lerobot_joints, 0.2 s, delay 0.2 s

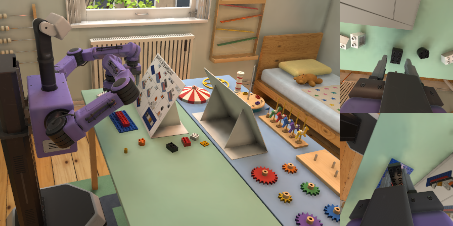R joints 121 5 85 98 -28 -102 -12, 348 91 78, 0 0 -100, 72 69 0, 31. L joints 99 61 95 95 -39 -128 -14, 518 327 49, 0 0 -100, -100 7 0, 50. Torso joints 480. Base. Camera 6 -1394 889, 35 79 -50, 93 -37 6
{"right_j1.pos": 120.8, "right_j2.pos": 5.3, "right_j3.pos": 85.3, "right_j4.pos": 97.9, "right_j5.pos": -28.0, "right_j6.pos": -102.0, "right_j7.pos": -12.2, "right_grip.pos": 33, "left_j1.pos": 98.6, "left_j2.pos": 61.5, "left_j3.pos": 95.3, "left_j4.pos": 95.0, "left_j5.pos": -38.7, "left_j6.pos": -128.2, "left_j7.pos": -13.9, "left_grip.pos": 54, "t1.pos": 480.0, "forward.pos": 0.0, "left.pos": 0.0, "turn_left.pos": 0.0}

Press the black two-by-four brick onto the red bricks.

{"right_j1.pos": 126.1, "right_j2.pos": 12.9, "right_j3.pos": 79.4, "right_j4.pos": 103.5, "right_j5.pos": -26.3, "right_j6.pos": -97.4, "right_j7.pos": 1.6, "right_grip.pos": 0, "left_j1.pos": 98.7, "left_j2.pos": 61.5, "left_j3.pos": 95.3, "left_j4.pos": 95.0, "left_j5.pos": -38.7, "left_j6.pos": -128.3, "left_j7.pos": -13.9, "left_grip.pos": 54, "t1.pos": 479.7, "forward.pos": 0.2, "left.pos": 0.0, "turn_left.pos": 0.0}
